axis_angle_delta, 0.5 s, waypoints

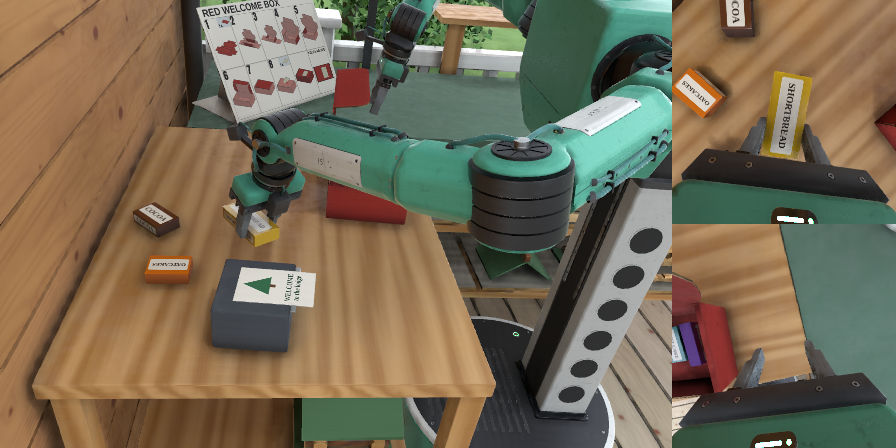R 432 -291 106, 26 0 -97, 0 -100 0, 60. L 663 218 65, 21 -26 -94, -78 -62 -1, 49. Base. Camera 571 1011 605, -5 -83 -55, -100 0 8

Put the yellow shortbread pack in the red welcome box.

right position: 0.0 0.0 0.0
left position: -4.3 4.8 5.4; rotation: 0.03 0.09 1.00 10.5; gripper: 3.9
base: 0.0 0.0 0.0
